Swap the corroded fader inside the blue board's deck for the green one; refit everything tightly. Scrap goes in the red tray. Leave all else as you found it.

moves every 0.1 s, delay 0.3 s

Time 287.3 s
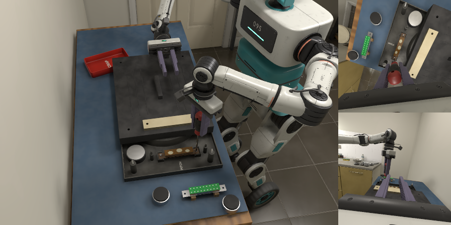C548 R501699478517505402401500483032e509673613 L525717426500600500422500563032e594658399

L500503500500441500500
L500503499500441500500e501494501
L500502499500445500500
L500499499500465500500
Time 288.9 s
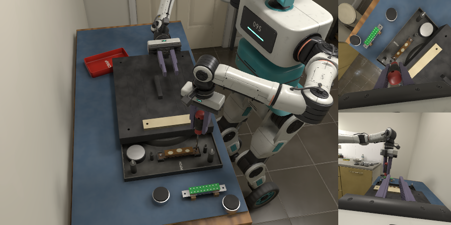C548 R501699478517505402401500483032e509673614 L525716426500600500428500569032e594659399

L500500500500560500500e499502500
L500500500500560500500
L500500500500560500500
L500500500500559500500
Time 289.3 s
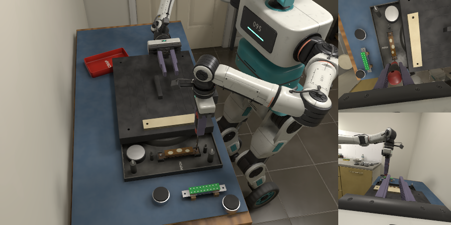C548 R501699478517505402401500483032e509673614 L525716426500600500508500600032e594660399

L500500499500559500500
L500499499500560500500e500500500
L500500500500560500500
L500500500500559500500
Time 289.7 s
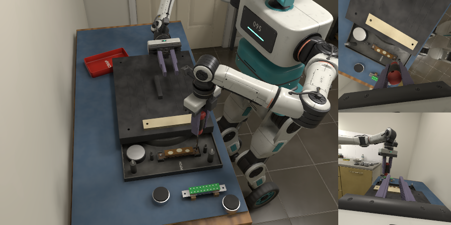C548 R501699478517505402401500483032e509673614 L525716426500600500583500556032e594662399

L500500500500559500500
L500500500500560500500
L500500500500556500500
L500503500500535500500
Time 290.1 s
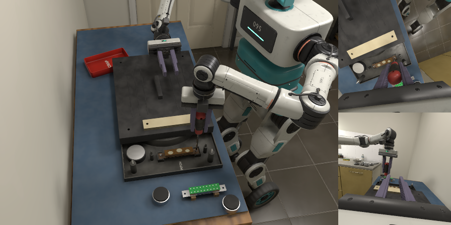C548 R501699478517505402401500483032e509673614 L525716426500600500596500471032e594663399

L500507500500508500500
L500506500500477500500e500498500
L500503500500453500500e501495500
L500503500500442500500
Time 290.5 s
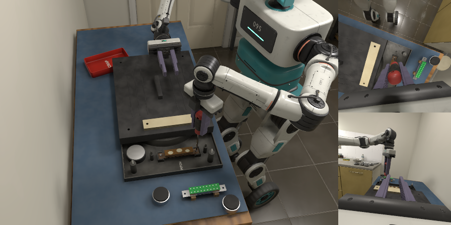C548 R501699478517505402401500483032e509673613 L525717426500600500560500420032e593665399

L500503500500440500500
L500503500500439500500
L500503500500439500500
L501503500501439500500
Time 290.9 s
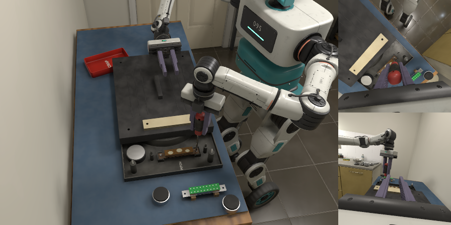C548 R501699478517505402401500483032e509673613 L525717426500600500597500474032e594663399

L501503500501440500500e501496500
L500503500500440500500
L500503501500439499500
L500503501500439500500
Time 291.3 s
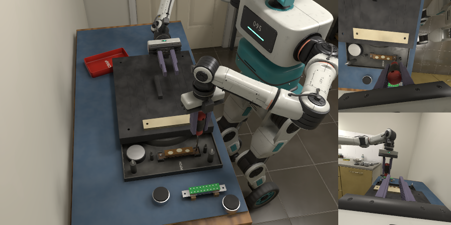C548 R501699478517505402401500483032e509673613 L525717426500600500580500559032e594662399

L500503500500439500500
L500503500501439500500
L500503500501439500500e502495500
L500503500500440500500
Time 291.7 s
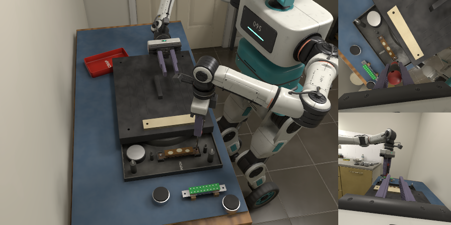C548 R501699478517505402401500483032e509673613 L525717426500600499505501600032e594661399

L500503501500440500500
L499503500500439500500
L499503500500439500500
L499503500500439500500
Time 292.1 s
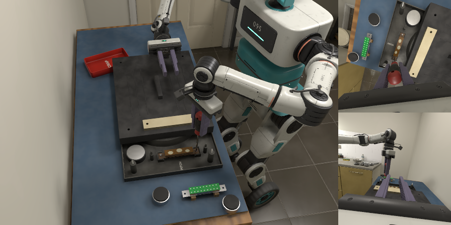C548 R501699478517505402401500483032e509673614 L525717426500600500425500566032e594659399

L500503500500439500500e501493501
L500503499500439500500
L500503499500444500500
L500503499500464500500
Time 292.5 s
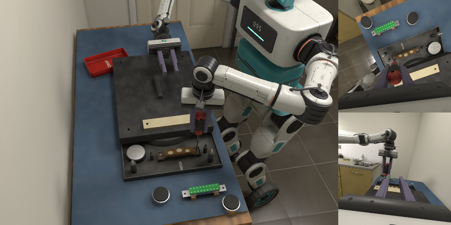C548 R501699478517505402401500483032e509673614 L525717426500600500401500483032e594657400

L500503500500486500500
hold
hold
L500499500
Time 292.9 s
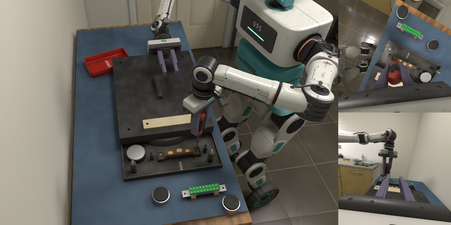C548 R501699478517505402401500483032e509673614 L525717426500600500432500427032e595656400

L500495500500504500500
L500495500500524500500
L500497500500546500500
L500500500500557500500
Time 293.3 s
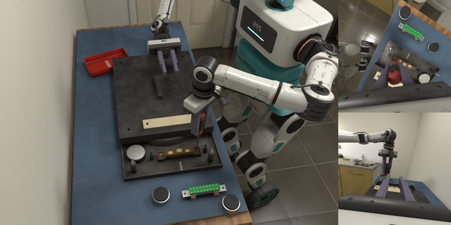C548 R501699478517505402401500483032e509673614 L525716426500600500430500428032e595656400

L500500500500559500500
L500500500500560500500
L500500500500560500500
L500500500500560500500e500500500
